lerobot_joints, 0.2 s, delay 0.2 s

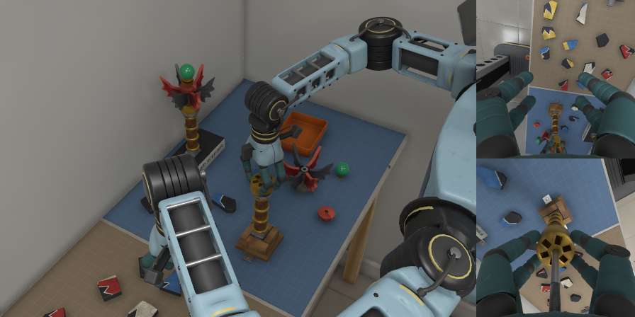R joints 82 26 -92 95 -98 85 100, 462 -55 225, 0 0 -100, -86 51 0, 36, tips 19 -26 131, 19 26 131, -19 26 131, -19 -26 131. L joints 112 78 -98 117 -80 99 48, 403 330 370, 0 0 -100, 99 15 0, 56, tips 18 36 131, 19 -36 131, -19 -36 131, -19 36 131. Torso joints 784. Base. Camera 75 723 1107, 37 -63 -68, -87 -50 0
{"right_j1.pos": 82.3, "right_j2.pos": 25.7, "right_j3.pos": -92.1, "right_j4.pos": 94.8, "right_j5.pos": -97.7, "right_j6.pos": 85.1, "right_j7.pos": 100.0, "right_grip.pos": 32, "right_thumb_x.pos": 18.8, "right_thumb_y.pos": -26.3, "right_thumb_z.pos": 130.9, "right_index_x.pos": 18.6, "right_index_y.pos": 26.0, "right_index_z.pos": 130.9, "right_middle_x.pos": -18.6, "right_middle_y.pos": 26.5, "right_middle_z.pos": 130.7, "right_ring_x.pos": -18.6, "right_ring_y.pos": -26.5, "right_ring_z.pos": 130.9, "left_j1.pos": 111.5, "left_j2.pos": 77.8, "left_j3.pos": -98.3, "left_j4.pos": 116.9, "left_j5.pos": -80.2, "left_j6.pos": 99.1, "left_j7.pos": 48.2, "left_grip.pos": 50, "left_thumb_x.pos": 18.3, "left_thumb_y.pos": 36.0, "left_thumb_z.pos": 130.8, "left_index_x.pos": 18.6, "left_index_y.pos": -36.0, "left_index_z.pos": 131.3, "left_middle_x.pos": -18.6, "left_middle_y.pos": -36.0, "left_middle_z.pos": 130.9, "left_ring_x.pos": -18.6, "left_ring_y.pos": 36.1, "left_ring_z.pos": 131.1, "t1.pos": 784.4, "forward.pos": 0.0, "left.pos": 0.0, "turn_left.pos": 0.0}

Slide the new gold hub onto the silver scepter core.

{"right_j1.pos": 83.6, "right_j2.pos": 25.9, "right_j3.pos": -91.0, "right_j4.pos": 95.3, "right_j5.pos": -96.4, "right_j6.pos": 86.6, "right_j7.pos": 100.1, "right_grip.pos": 50, "right_thumb_x.pos": 18.9, "right_thumb_y.pos": -36.6, "right_thumb_z.pos": 130.9, "right_index_x.pos": 18.6, "right_index_y.pos": 35.9, "right_index_z.pos": 131.0, "right_middle_x.pos": -18.6, "right_middle_y.pos": 36.1, "right_middle_z.pos": 130.7, "right_ring_x.pos": -18.6, "right_ring_y.pos": -36.4, "right_ring_z.pos": 130.9, "left_j1.pos": 111.6, "left_j2.pos": 77.9, "left_j3.pos": -98.3, "left_j4.pos": 116.9, "left_j5.pos": -80.2, "left_j6.pos": 99.1, "left_j7.pos": 48.2, "left_grip.pos": 50, "left_thumb_x.pos": 18.3, "left_thumb_y.pos": 36.8, "left_thumb_z.pos": 130.7, "left_index_x.pos": 18.6, "left_index_y.pos": -36.8, "left_index_z.pos": 130.8, "left_middle_x.pos": -18.6, "left_middle_y.pos": -35.2, "left_middle_z.pos": 131.0, "left_ring_x.pos": -18.6, "left_ring_y.pos": 35.3, "left_ring_z.pos": 131.3, "t1.pos": 784.4, "forward.pos": 0.1, "left.pos": 0.0, "turn_left.pos": 0.0}
